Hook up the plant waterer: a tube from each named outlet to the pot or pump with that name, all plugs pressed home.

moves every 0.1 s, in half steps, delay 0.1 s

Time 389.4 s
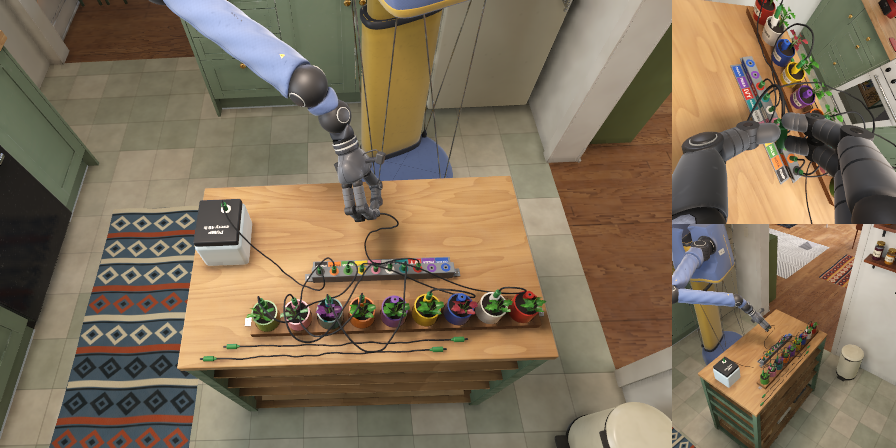C560 R517739393534574442455458421002t500484659i515507661m485512661e399644498

R594448447482500485500t500518488i500484490m500485491
R596448447482500485500
R594450447482500485500
R596450447482502485500t500519487i500483489m500484490
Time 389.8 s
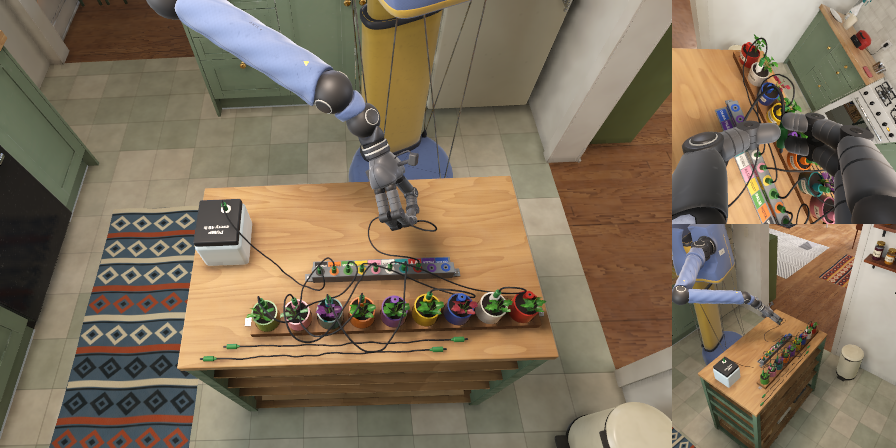C560 R538728381541562433451453427002t500484659i515507661m485512661e409645484

R596452449484504486500e551506439
R598452447484504486500e557508437
R600452448482504485500t500520486i500482488m500483490e561510438
R600456450484506486500
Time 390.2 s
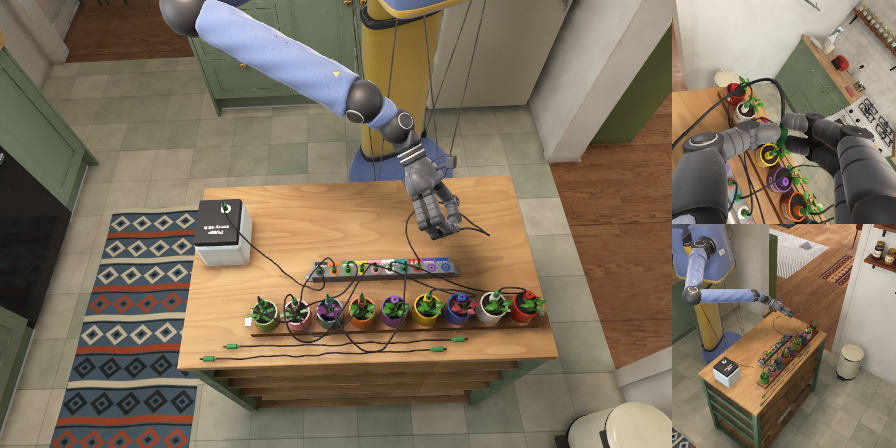C560 R560718368546549426444451433002t500484659i515507661m485512661e422646470

R600456450484506484500
R600458450484508484500t500522485m500482489
R602462450484510482500i500481487e583524439
R606468450485512480500e594530439
